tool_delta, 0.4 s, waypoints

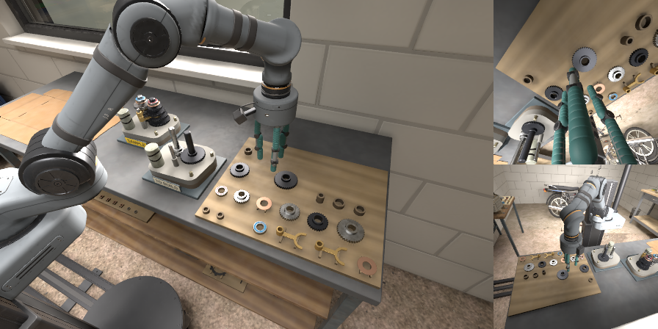R 48 462 489, -2 100 -1, 90 1 -43, 52. Base. Camera 557, -3 70 71, 100 4 0

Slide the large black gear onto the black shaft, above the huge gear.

R508546528499501500500 B500500500
